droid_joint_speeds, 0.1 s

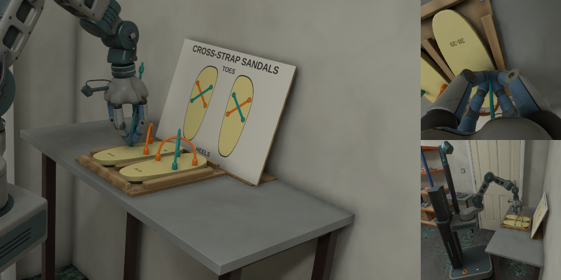R joints -33 47 26 101 7 46 -15, 608 -43 61, 10 -12 -99, 99 -7 11, 3, tips 0 -10 160, 11 0 160, 0 12 160, -12 0 160. Torso joints 530. Base. Camera -614 -606 490, 92 26 -30, 30 -95 10

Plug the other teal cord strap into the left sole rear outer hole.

[0.00, 0.00, 0.00, 0.00, 0.00, 0.00, 0.00, 1.00, 0.000, 0.000, 0.000, 0.000, 0.000, 0.000, 0.000, 0.000, 0.000, 0.000, 0.000, 0.000, 0.000, 0.000, 0.000, 0.00]
